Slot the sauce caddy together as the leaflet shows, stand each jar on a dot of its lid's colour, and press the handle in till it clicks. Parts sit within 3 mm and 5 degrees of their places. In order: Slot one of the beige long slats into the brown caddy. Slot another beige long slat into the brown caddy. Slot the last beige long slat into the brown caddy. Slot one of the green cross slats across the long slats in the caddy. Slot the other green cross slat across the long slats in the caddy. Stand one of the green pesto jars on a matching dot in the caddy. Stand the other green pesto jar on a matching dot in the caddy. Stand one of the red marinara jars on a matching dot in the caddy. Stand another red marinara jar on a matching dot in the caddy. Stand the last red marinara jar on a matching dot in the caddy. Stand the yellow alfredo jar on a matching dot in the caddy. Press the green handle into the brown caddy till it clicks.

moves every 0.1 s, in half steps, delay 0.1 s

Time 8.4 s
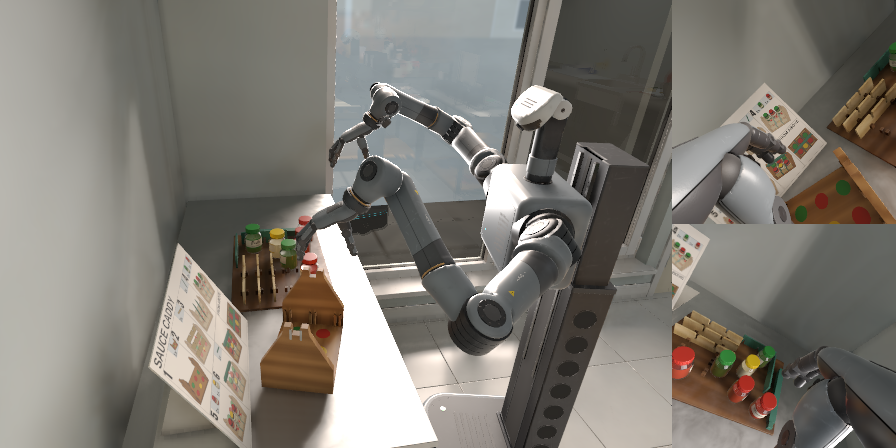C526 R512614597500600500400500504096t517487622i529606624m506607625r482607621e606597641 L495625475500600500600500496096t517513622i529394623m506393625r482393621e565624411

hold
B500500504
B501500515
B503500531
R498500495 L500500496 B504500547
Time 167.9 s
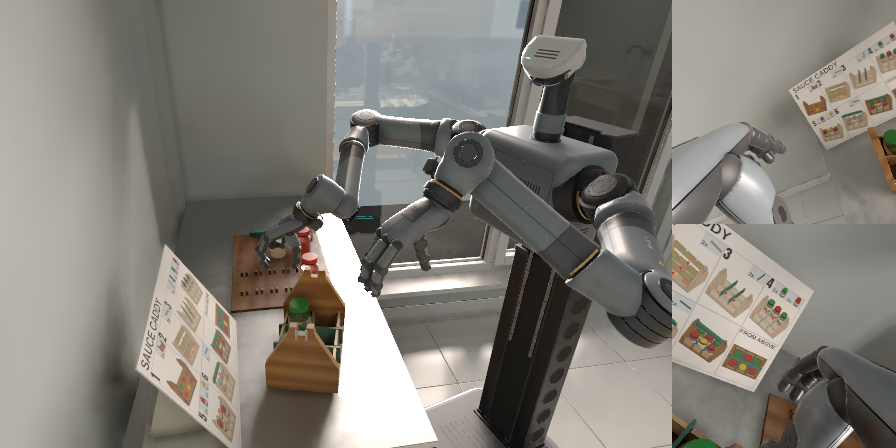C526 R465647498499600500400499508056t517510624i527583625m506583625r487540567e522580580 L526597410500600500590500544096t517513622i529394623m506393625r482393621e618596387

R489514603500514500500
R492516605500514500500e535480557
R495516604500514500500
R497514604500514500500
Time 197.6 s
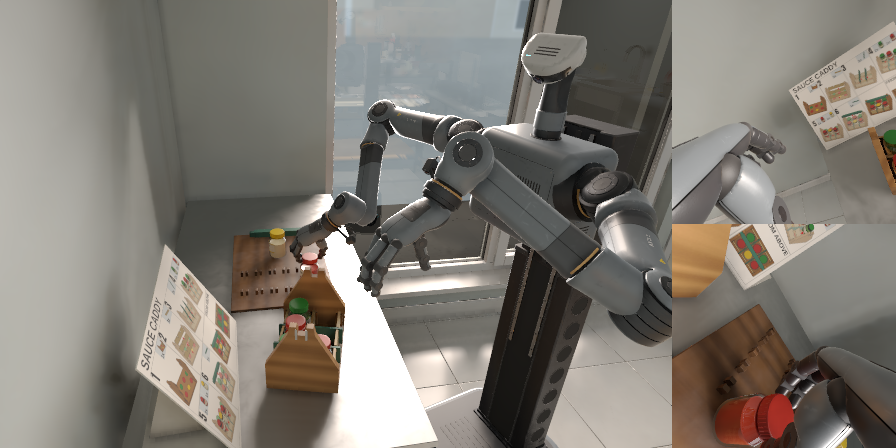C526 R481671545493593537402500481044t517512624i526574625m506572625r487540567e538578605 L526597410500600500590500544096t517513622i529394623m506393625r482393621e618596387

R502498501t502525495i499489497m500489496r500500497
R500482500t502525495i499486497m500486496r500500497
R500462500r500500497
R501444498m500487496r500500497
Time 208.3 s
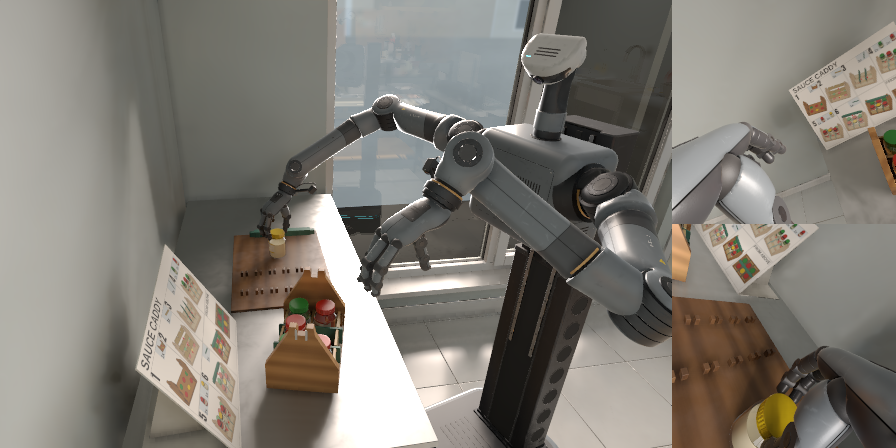C526 R451672585501600500425500434049t517514624i526579625m506579625r487540566e541574607 L526597410500600500590500544096t517513622i529394623m506393625r482393621e618596387

Ri499494500m500495500
Ri499494500m500495500
Ri500499500m500495500
Rt500502500i500498500m500499500
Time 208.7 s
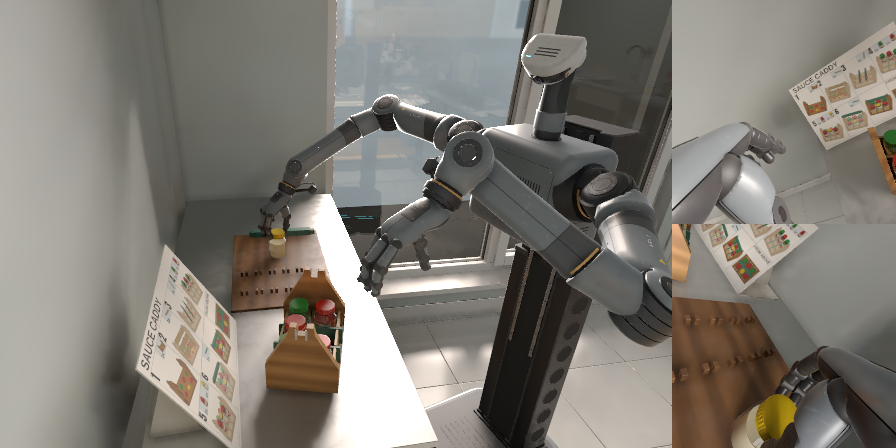C526 R451672585500600500425500434045t516512624i526573625m506573625r487540566e541574607 L526597410500600500590500544096t517513622i529394623m506393625r482393621e618596387

Rt501512499i500495499m500497499r500500499
Rt502521497i499490498m500493497r500500497
Rt502526495i499487497m500489496
R500490500t502524496r500500497
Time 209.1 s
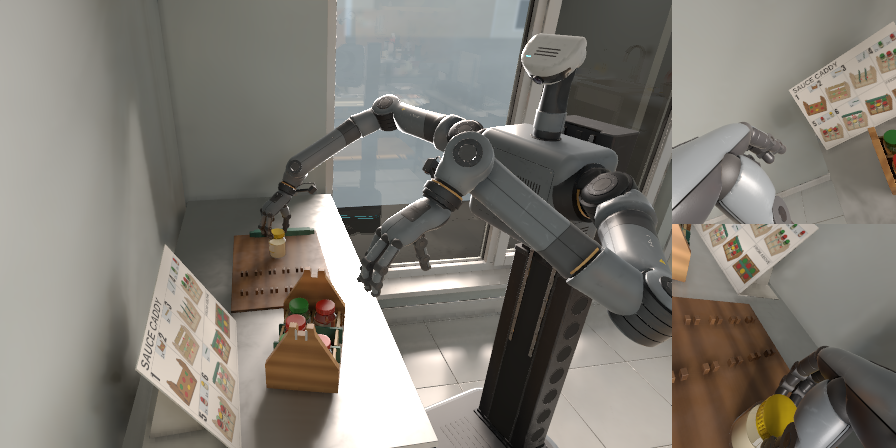C526 R451672585500600500425500434041t517514624i526572625m506572625r487540564e541574607 L526597410500600500590500544096t517513622i529394623m506393625r482393621e618596387

R500474500t502525495i499485496m500487496r500500497
R501454496r500500497
R505440487r500500497
R513438467
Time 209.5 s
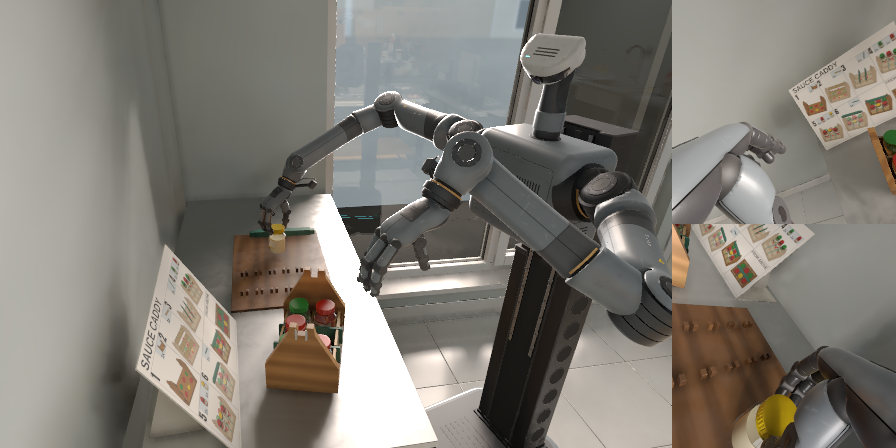C526 R451666584501600500425501434040t517514624i526572625m506571624r487540561e542572609 L525597410501600500590500544096t517513622i529394623m506393625r482393621e618596387

R523446438r500501497
R531452418
R531452411
R532452409t502526495r500501499
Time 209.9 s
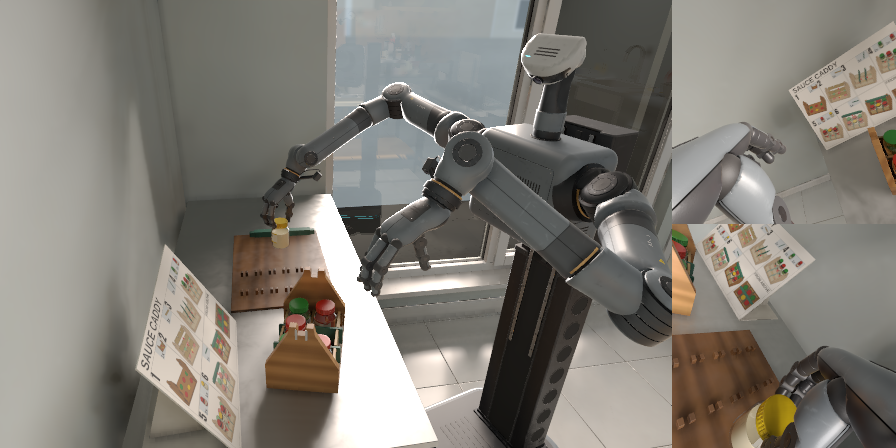C526 R456655571500600500425501434040t516514624i526571625m506571624r487541557e548566611 L526597410500600500590500544096t517513622i529394623m506393625r482393621e618596387

R532452409
R534452410
R533452412
R532452409
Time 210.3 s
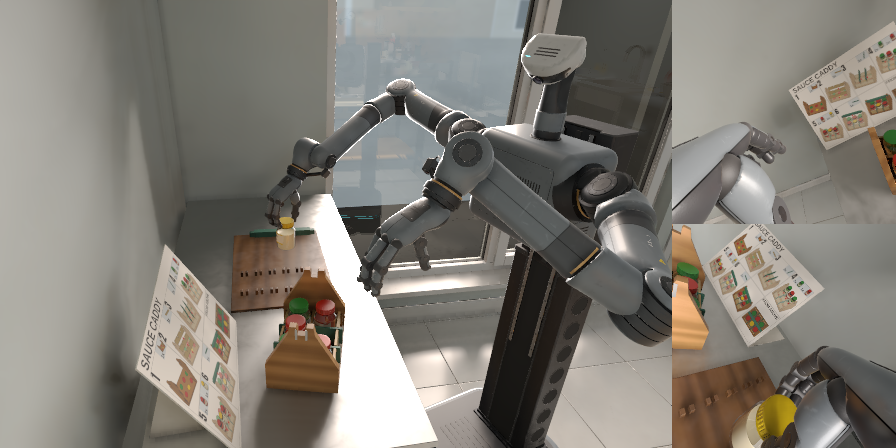C526 R463645551500600501425501434040t516514624i526571625m506571625r487542557e551563613 L526597410500600500590500544096t517513622i529394623m506393625r482393621e618596387

R532452409
R534454410e486492488
R532452409e481490484
R532450409
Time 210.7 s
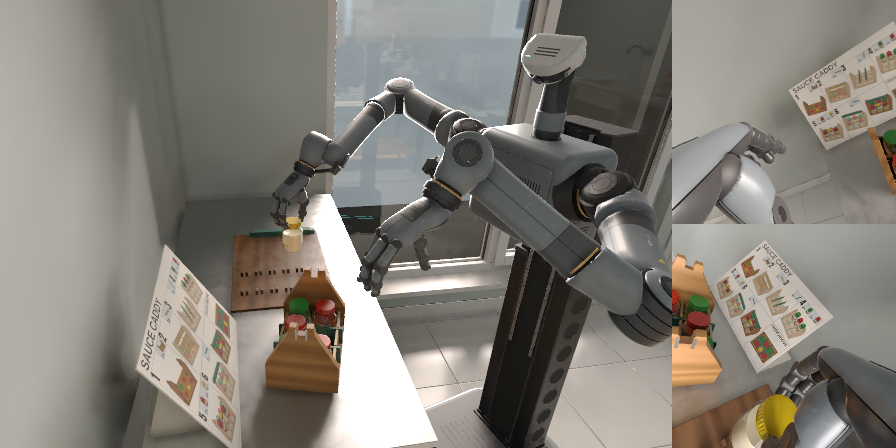C526 R470635532500600501425501434040t516514624i526571625m506571625r487542557e549562611 L526597410500600500590500544096t517513622i529394623m506393625r482393621e618596387

R534452410
R534452410
R531452411
R531452411
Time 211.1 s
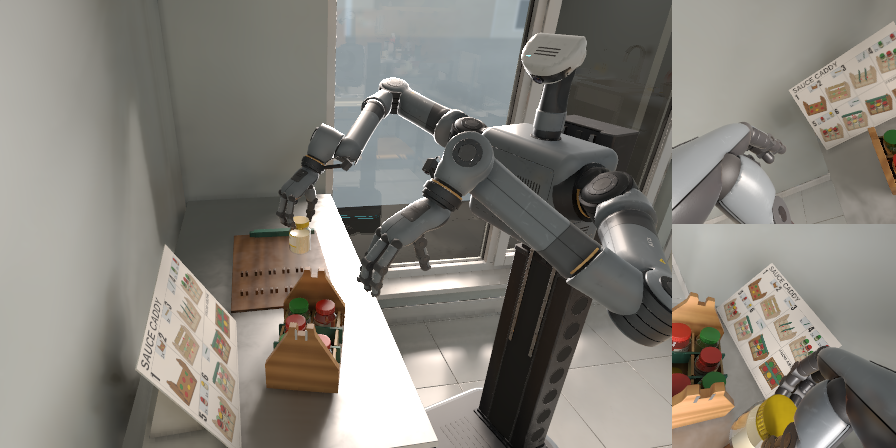C526 R476626515500600500425501434040t516514624i526571625m506571625r487542557e543561606 L526597410500600500590500544096t517513622i529394623m506393625r482393621e618596387

R534454410
R535460408e462488450
R533468408e460488443
R533480408e460494439
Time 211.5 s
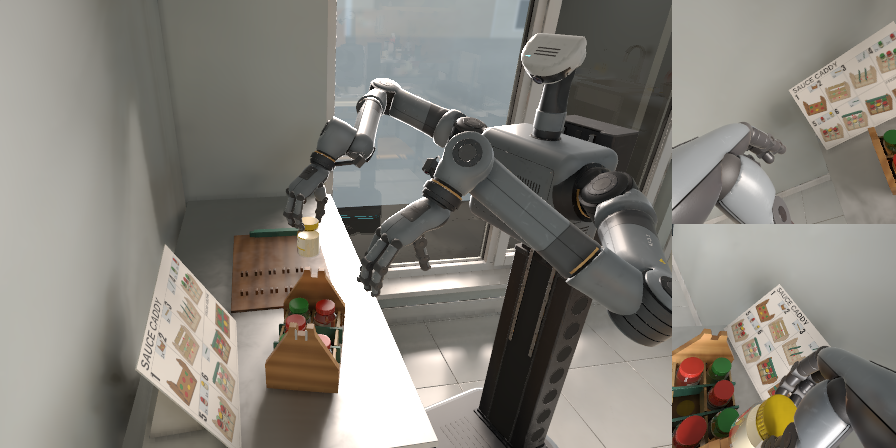C526 R484616493501600501425501434040t516514624i526571625m506571625r487542557e535560597 L526597410500600500590500544096t517513622i529394623m506393625r482393621e618596387

R534498410e460502432
R532522416497500501500e464510434
R527546429
R522566446
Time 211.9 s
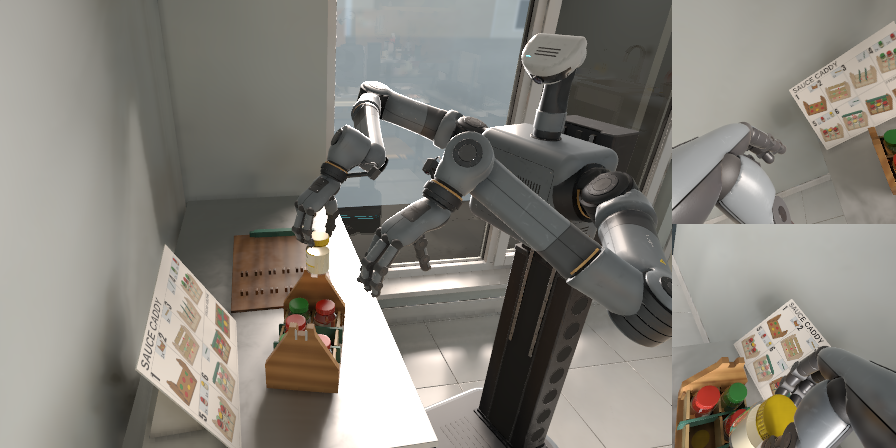C526 R490617476500600500425500434040t516514624i526571625m506571625r487542557e526560582 L526597410500600500590500544096t517513622i529394623m506393625r482393621e618596387

R513578462
R509584478
R505586487
R504586495e491540485
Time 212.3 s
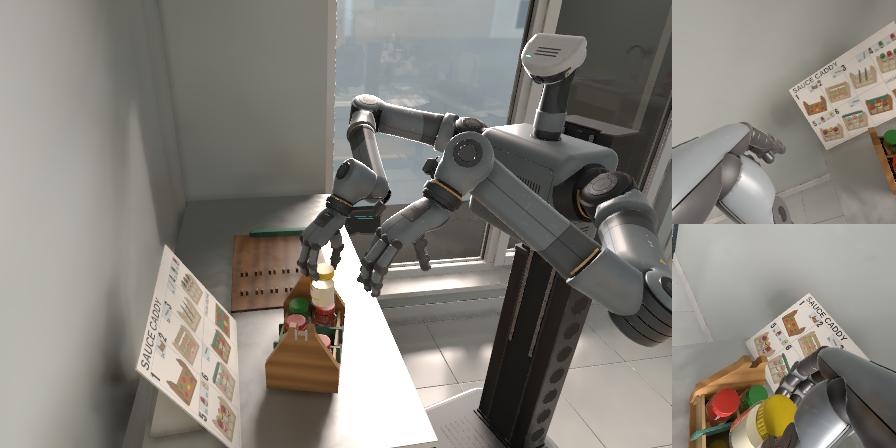C526 R493635466500600500425500434040t516514624i526571625m506571625r487542557e521568573 L526597410500600500590500544096t517513622i529394623m506393625r482393621e618596387

R503584499
R503572499
R502556501
R499534502
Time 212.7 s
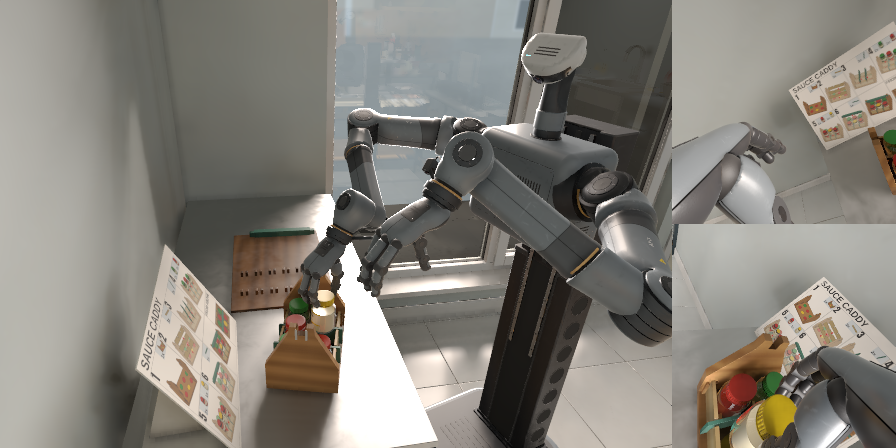C526 R494652466500600499425500434040t516514624i526571625m506571625r487542557e519577570 L526597410500600500590500544096t517513622i529394623m506393625r482393621e618595387

R499512502
R502500501
hold
R502498501502500501500
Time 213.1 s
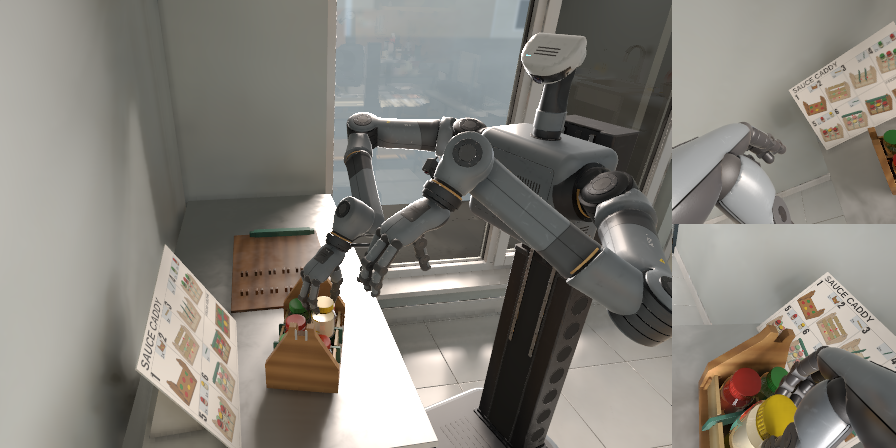C526 R494655466500600499425500434040t516514624i526571625m506571625r487542557e519580570 L526597410500600500590500544096t517513622i529394623m506393625r482393621e618595387

hold
hold
R500504500
R498512499500498500500
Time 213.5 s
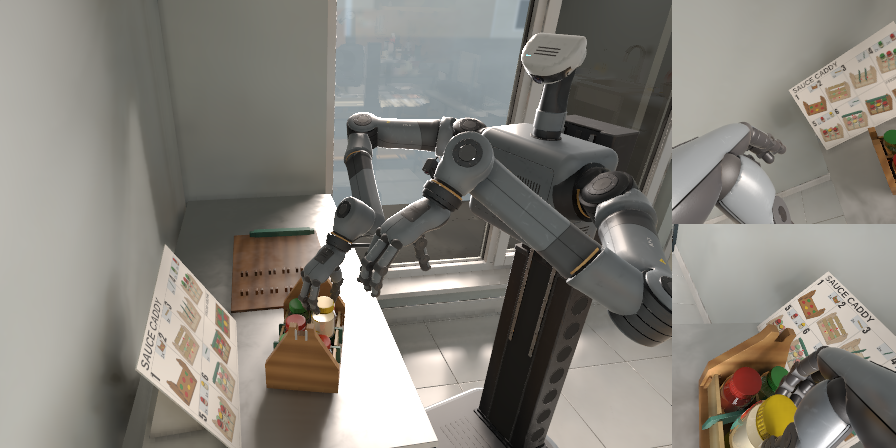C526 R494656466500600500425500434040t516514624i526571625m506571625r487542557e519580570 L526597410500600500590500544096t517513622i529394623m506393625r482393621e618595387

R500520500
R500522500
R500526500
R500530500e498512488
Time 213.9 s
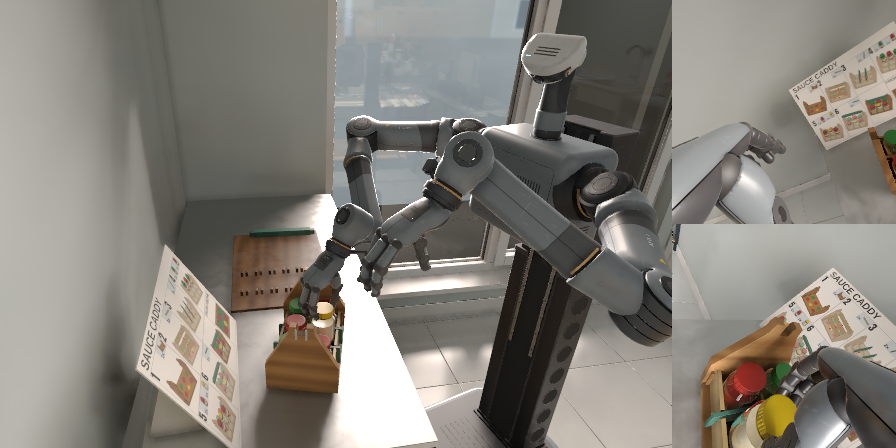C526 R494660466500600500425500433040t516514624i526571625m506571625r487542557e519582569 L526597410500600500590500544096t517513622i529394623m506393625r482393621e618595387

R502534501
R502534501
R502530501
R500518500
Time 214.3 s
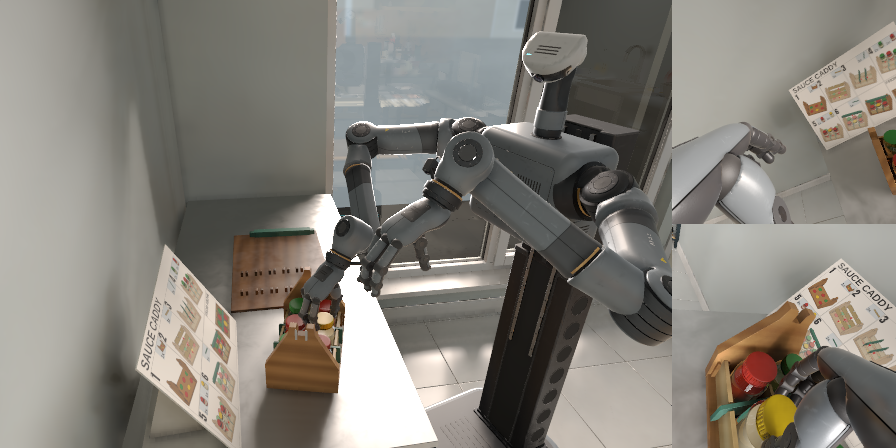C526 R494668466500600500425500433040t516514624i526571625m506571625r487542557e519586567 L526597410500600500590500544096t517513622i529394623m506393625r482393621e619595387

R502508501
R500502500
R500498500
hold
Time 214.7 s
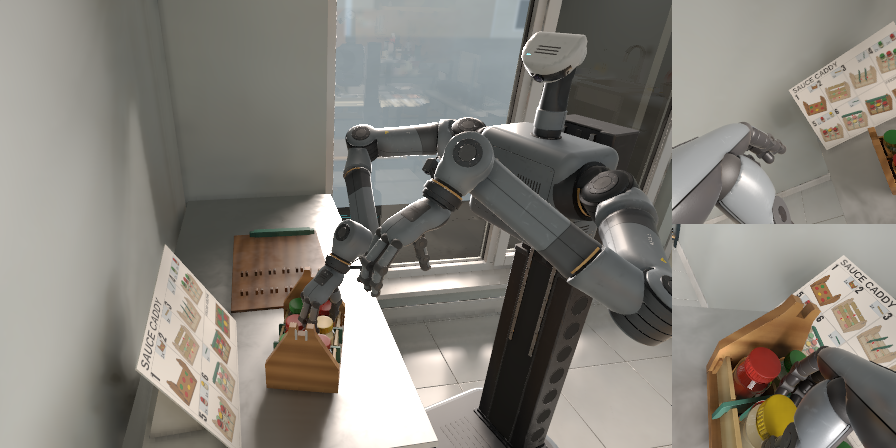C526 R494670466500600500425500433040t516514624i526571625m506571625r487542557e519588567 L526597410500600500590500544096t517513622i529394623m506393625r482393621e618595387

R500500500t502520497i499489498m500491497r500501500
Rt501507499i500496499m500497499r500501500
Rt500499500i500501500m500501500r500499500
Rt500499500i500501500m500501500r500499500
Rt500499500i500502500m500502500
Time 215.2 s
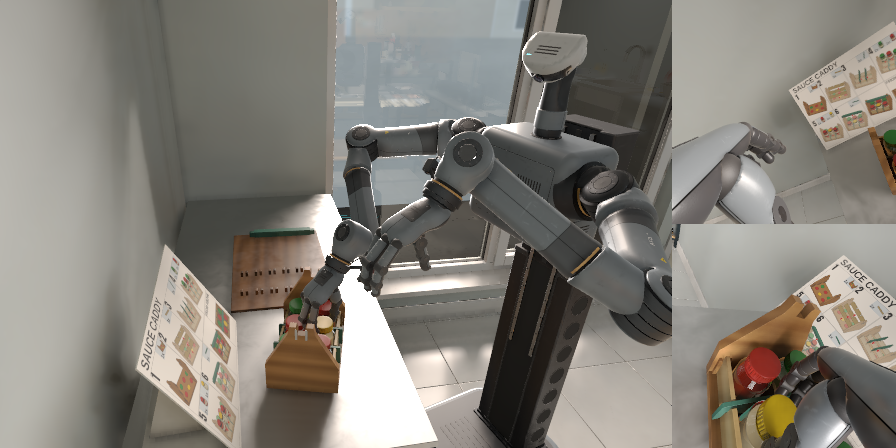C526 R494670466500600500425500433044t516513624i526573625m506572625r487542557e519588567 L526597410500600500590500544096t517513622i529394623m506393625r482393621e619595387

Rt500498500i500502500m500502500
Rt500495500i501507500m500507500r500500502
Rt500495500i501509500m500509500r500499505
Rt501498500r500499505
Rt501502500i500503500r500499506
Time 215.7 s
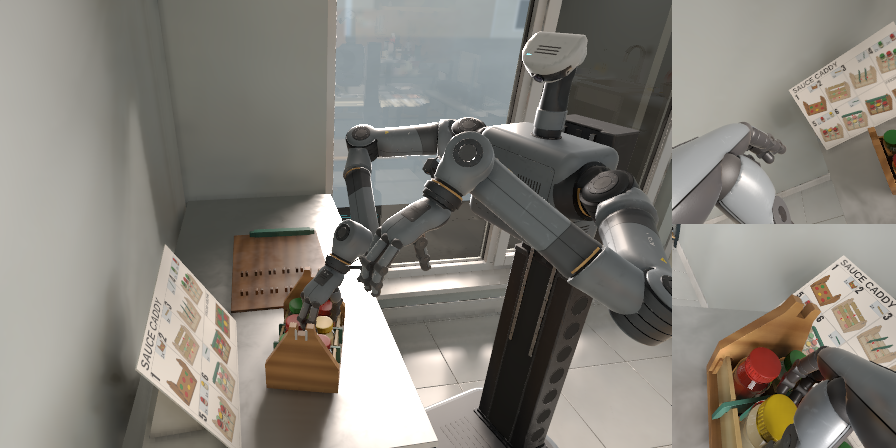C526 R494670466500600500425500433055t516508624i527580625m506580625r487541559e519588567 L526597410500600500590500544096t517513622i529394623m506393625r482393621e619595387

R500496500r500499505
R500478500t500502500
R500454500r500500502
R502430501
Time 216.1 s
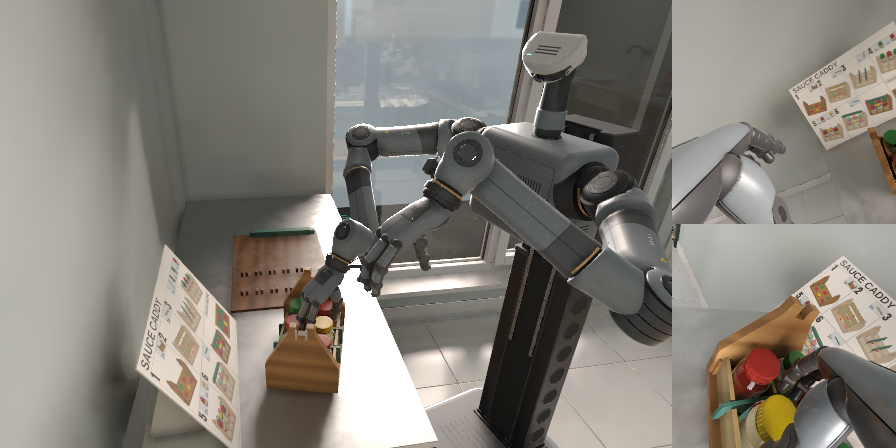C526 R494670466500600500425500433057t517510624i527583625m506583625r487540565e519587567 L526597410500600500590500544096t517513622i529394623m506393625r482393621e619595387

R502414501e499444513
R499400502e503436514
R497396507501504498500e507440516
R493404527501512498500e512448529
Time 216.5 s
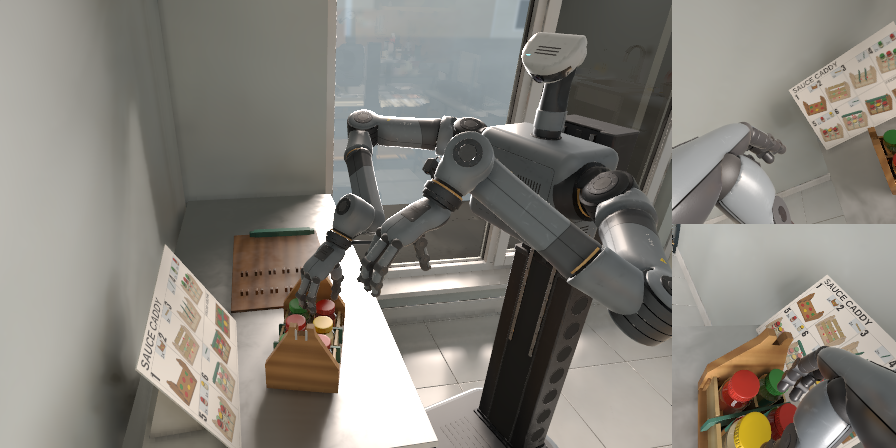C526 R494651466500600500425500433056t517510624i527583625m506583625r487540566e519577570 L526597410500600500590500544096t517513622i529394623m506393625r482393621e618596387

R487418553502520501500e519454544
R480454576502528501500e523472556
R476490592501536498500e526484560
R473516599501538498500
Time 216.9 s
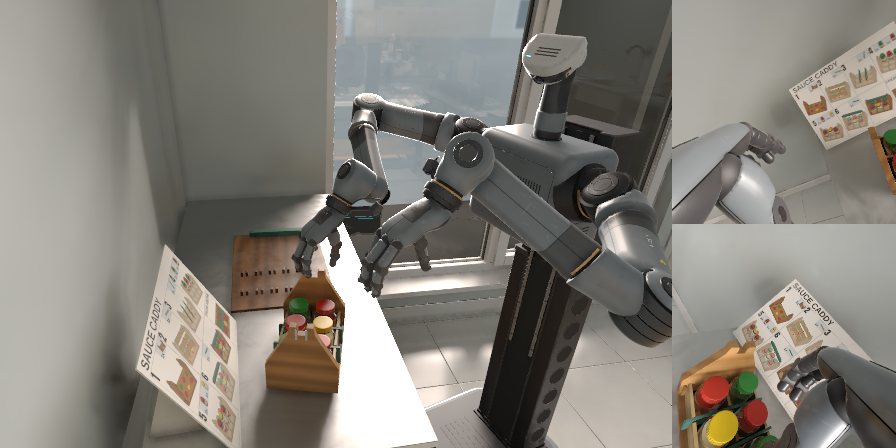C526 R491634476500600500417500444056t517510624i527583625m506583625r487540566e523568579 L526597410500600500590500544096t517513622i529394623m506393625r482393621e618596387

R471528598500538500500
R472532597500538500500
R474530597502538501500
R474530597502538501500
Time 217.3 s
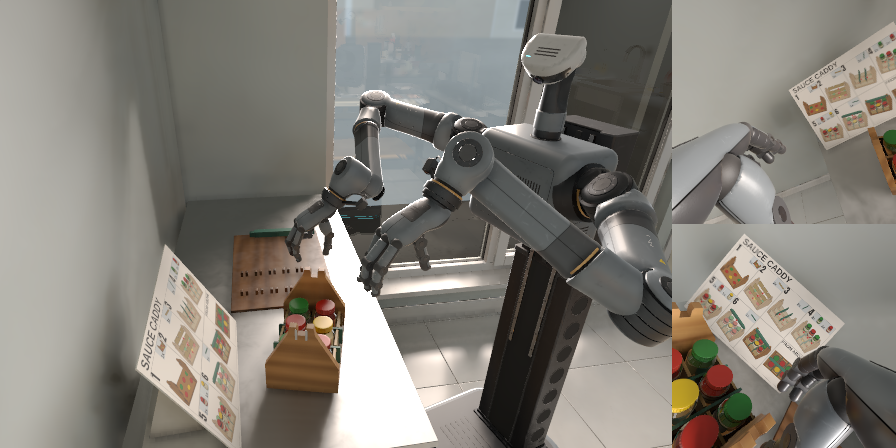C526 R485639497500600500404500470056t517510624i527583625m506583625r487540566e529568592 L526597410500600500590500544096t517513622i529394623m506393625r482393621e618596387

R474530597500538500500
R475530595500538500500e526498532
R474530597502538501500e524496527
R474532597500538500500e524496525
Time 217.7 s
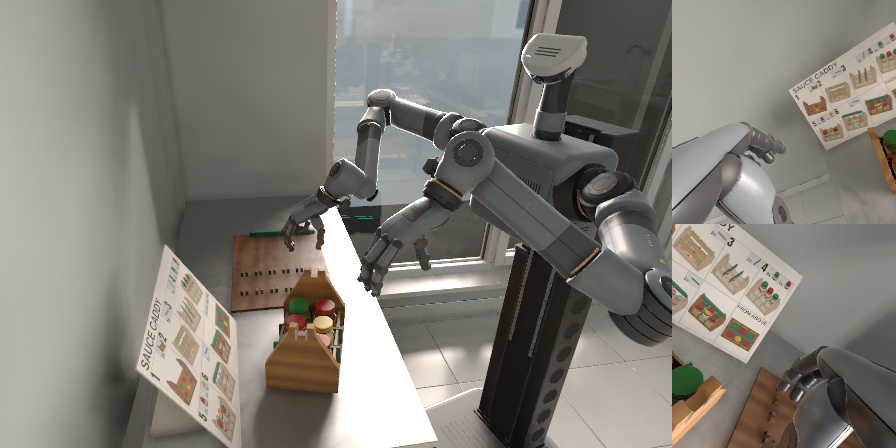C526 R479645518500600500400500499056t517510624i527583625m506583625r487540566e535568601 L526597410500600500590500544096t517513622i529394623m506393625r482393621e618596387

R472532597500538500500
R473530595500538500500
R474530597500538500500
R474530597502538501500
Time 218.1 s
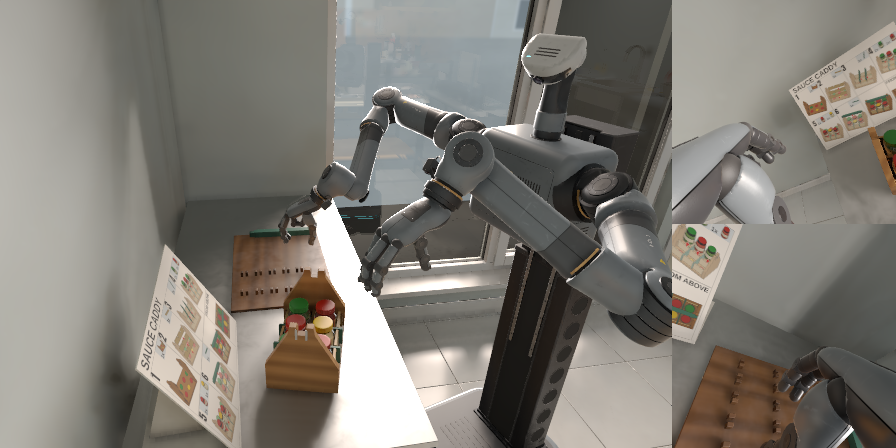C526 R474651536500600500403500524056t517510624i527583625m506583625r487540566e540568606 L526597410500600500590500544096t517513622i529394623m506393625r482393621e618596387

R474530597502538501500
R475530595500538500500
R474530597500538500500
R474530597500538500500
